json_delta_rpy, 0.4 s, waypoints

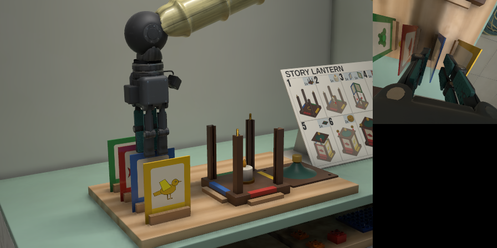R 755 183 163, 0 0 -100, -92 38 0, 30. Camera 73 886 430, 62 -75 -22, -77 -63 -3

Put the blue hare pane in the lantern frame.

{"arm": {"position": {"x": 0.4, "y": -0.4, "z": -24.0}, "rotation": {"roll": 0.0, "pitch": -0.1, "yaw": 0.0}}}
